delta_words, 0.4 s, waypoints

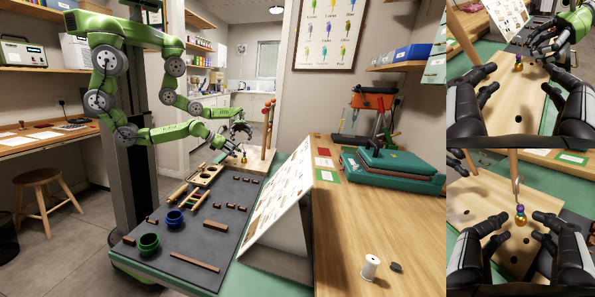R 75 364 1013, 82 53 21, 24 0 -97, 36, tips 18 -26 147, 18 26 146, -18 26 146, -18 -26 147. L 116 321 1151, 2 40 -92, -100 4 0, 75, tips 19 46 146, 18 -45 146, -18 -45 146, -18 45 147. Base. Camera 462, 1 33 94, 100 -3 0

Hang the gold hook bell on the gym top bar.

R right 37 down 25 away 9 cw 1 open 1t500501500i500500500m500500500r500500500 L down 1 tipaway 0 open 1t500500500i500500500m500500500r500500500
